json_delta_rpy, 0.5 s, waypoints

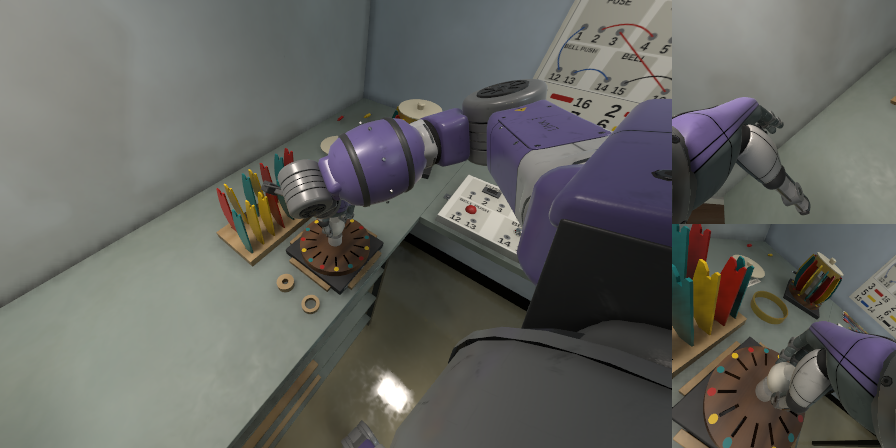R 409 -300 103, 0 0 -100, 29 -96 1, 34, tips 12 22 124, 25 70 126, 6 71 125, -11 43 56. L 448 271 412, 0 0 -100, -100 0 0, 96, tips 15 12 123, 21 -106 124, 4 -106 125, -13 -107 122. Base. Head -41 49. Camera 115 -51 555, 49 -42 -76, -65 -76 0

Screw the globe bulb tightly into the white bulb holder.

{"right": {"position": {"x": -1.0, "y": 0.4, "z": 1.0}, "rotation": {"roll": 0.1, "pitch": -0.1, "yaw": 1.7}, "grip": 0.39, "thumb": {"thumb_x": 0.8, "thumb_y": -2.3, "thumb_z": 0.3}, "index": {"index_x": -0.2, "index_y": 1.2, "index_z": 0.0}, "middle": {"middle_x": -0.3, "middle_y": 0.7, "middle_z": 0.0}, "ring": {"ring_x": 0.0, "ring_y": 0.0, "ring_z": -0.1}}, "left": {"position": {"x": -0.2, "y": 0.1, "z": 0.0}}, "base": {"forward": -0.1, "left": -0.2, "turn_left": 0.0}}
